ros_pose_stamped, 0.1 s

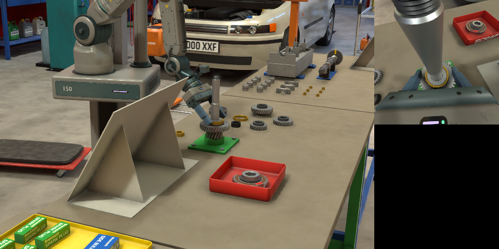R 298 492 895, 31 64 -71, 90 -44 0, 76. Base. Camera 2010 658 1420, -94 -14 -30, -15 99 1
pose: {position: {x: 0.2981, y: 0.4916, z: 0.8955}, orientation: {x: -0.785, y: -0.486, z: -0.325, w: 0.203}}
gripper: {position: 0.0761}
base: {forward: 0.0000, left: 0.0000, turn_left: 0.000}

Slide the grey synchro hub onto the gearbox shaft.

pose: {position: {x: 0.2968, y: 0.4893, z: 0.8965}, orientation: {x: -0.785, y: -0.486, z: -0.325, w: 0.204}}
base: {forward: 0.0001, left: 0.0000, turn_left: 0.000}
